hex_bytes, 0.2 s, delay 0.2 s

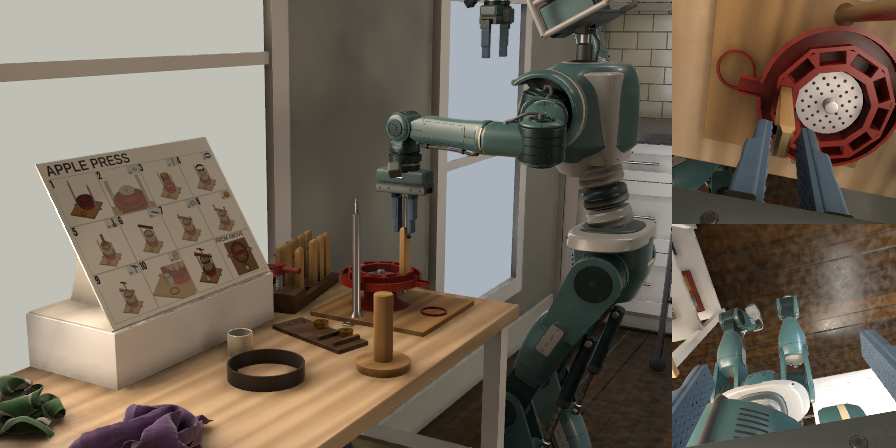R 417 78 2463, 0 100 0, 52 0 86, 110. L 141 415 1875, 1 100 0, -85 1 52, 20. Base. Camera 601, 0 21 98, 100 0 0

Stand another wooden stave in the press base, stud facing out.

8008008008008008000008028037A7800800800CF9800800800
